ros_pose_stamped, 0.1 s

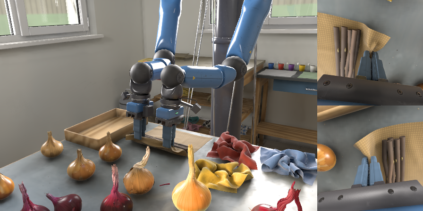R 586 -24 46, 13 1 -99, -99 -2 -13, 7. L 583 101 46, 13 0 -99, 99 2 13, 7. Base. Camera 1262 589 452, -75 -58 -31, -60 80 -3
right_pose: {position: {x: 0.5858, y: -0.0235, z: 0.0455}, orientation: {x: -0.712, y: 0.699, z: -0.045, w: 0.048}}
right_gripper: {position: 0.0072}
left_pose: {position: {x: 0.5829, y: 0.1013, z: 0.0463}, orientation: {x: 0.698, y: 0.713, z: 0.047, w: 0.049}}
left_gripper: {position: 0.0066}
base: {forward: 0.0000, left: 0.0000, turn_left: 0.000}

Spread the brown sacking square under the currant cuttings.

right_pose: {position: {x: 0.5702, y: -0.0231, z: 0.0558}, orientation: {x: -0.710, y: 0.696, z: -0.077, w: 0.078}}
right_gripper: {position: 0.0067}
left_pose: {position: {x: 0.5675, y: 0.1011, z: 0.0567}, orientation: {x: 0.695, y: 0.710, z: 0.076, w: 0.081}}
left_gripper: {position: 0.0061}
base: {forward: 0.0001, left: 0.0000, turn_left: 0.000}
